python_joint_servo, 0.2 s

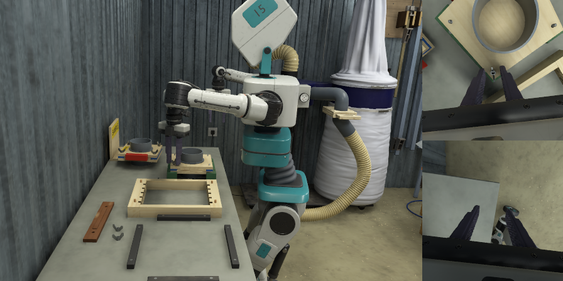R joints 119 94 -105 124 -83 103 -72, 310 -420 170, 0 0 -100, -98 -21 0, 60. L joints 100 23 -106 102 -83 76 -30, 422 65 86, 0 0 -100, -95 30 1, 34. Torso joints 362. Base. Camera 47 1546 608, 14 -95 -27, -99 -16 4
right.servo_j([2.073, 1.644, -1.826, 2.159, -1.457, 1.797, -1.251])
right.gripper.move(0.060)
left.servo_j([1.753, 0.400, -1.856, 1.786, -1.445, 1.333, -0.532])
left.gripper.move(0.034)
torso.move(0.362)
base.move(0.000, 0.000, 0.000)

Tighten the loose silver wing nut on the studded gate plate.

left.servo_j([1.759, 0.435, -1.851, 1.767, -1.435, 1.342, -0.572])
